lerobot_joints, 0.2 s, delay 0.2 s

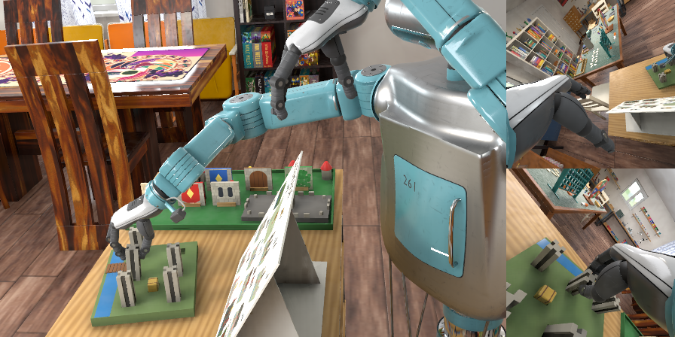R joints 85 42 -82 86 36 -79 73, 644 -313 86, 6 -15 -99, 89 -44 12, 21, tips 15 29 124, 21 64 125, 4 65 125. L joints 132 24 -64 94 88 -115 69, 433 99 475, 0 0 -100, -100 0 0, 96, tips 15 12 123, 21 -106 124, 4 -106 125. Torso joints 279. Base. Camera 859 812 734, -38 -84 -40, -89 44 -8
{"right_j1.pos": 84.9, "right_j2.pos": 42.2, "right_j3.pos": -82.5, "right_j4.pos": 86.1, "right_j5.pos": 36.2, "right_j6.pos": -78.6, "right_j7.pos": 73.3, "right_grip.pos": 22, "right_thumb_x.pos": 15.3, "right_thumb_y.pos": 28.6, "right_thumb_z.pos": 123.7, "right_index_x.pos": 21.1, "right_index_y.pos": 63.5, "right_index_z.pos": 125.0, "right_middle_x.pos": 3.9, "right_middle_y.pos": 65.1, "right_middle_z.pos": 124.7, "left_j1.pos": 131.9, "left_j2.pos": 23.8, "left_j3.pos": -63.6, "left_j4.pos": 93.9, "left_j5.pos": 88.2, "left_j6.pos": -115.2, "left_j7.pos": 68.9, "left_grip.pos": 100, "left_thumb_x.pos": 15.2, "left_thumb_y.pos": 12.0, "left_thumb_z.pos": 123.1, "left_index_x.pos": 21.2, "left_index_y.pos": -105.7, "left_index_z.pos": 124.2, "left_middle_x.pos": 4.1, "left_middle_y.pos": -106.2, "left_middle_z.pos": 125.3, "t1.pos": 279.0, "forward.pos": 0.0, "left.pos": 0.0, "turn_left.pos": 0.0}

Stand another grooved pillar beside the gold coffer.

{"right_j1.pos": 84.3, "right_j2.pos": 42.8, "right_j3.pos": -81.2, "right_j4.pos": 84.1, "right_j5.pos": 39.3, "right_j6.pos": -76.4, "right_j7.pos": 71.5, "right_grip.pos": 6, "right_thumb_x.pos": 16.3, "right_thumb_y.pos": 38.9, "right_thumb_z.pos": 121.0, "right_index_x.pos": 20.8, "right_index_y.pos": 56.5, "right_index_z.pos": 123.1, "right_middle_x.pos": 4.0, "right_middle_y.pos": 61.4, "right_middle_z.pos": 123.5, "left_j1.pos": 131.9, "left_j2.pos": 23.8, "left_j3.pos": -63.6, "left_j4.pos": 93.9, "left_j5.pos": 88.2, "left_j6.pos": -115.2, "left_j7.pos": 68.9, "left_grip.pos": 100, "left_thumb_x.pos": 15.2, "left_thumb_y.pos": 12.0, "left_thumb_z.pos": 123.1, "left_index_x.pos": 21.2, "left_index_y.pos": -105.7, "left_index_z.pos": 124.2, "left_middle_x.pos": 4.1, "left_middle_y.pos": -106.2, "left_middle_z.pos": 125.3, "t1.pos": 279.0, "forward.pos": -0.1, "left.pos": -0.2, "turn_left.pos": 0.0}
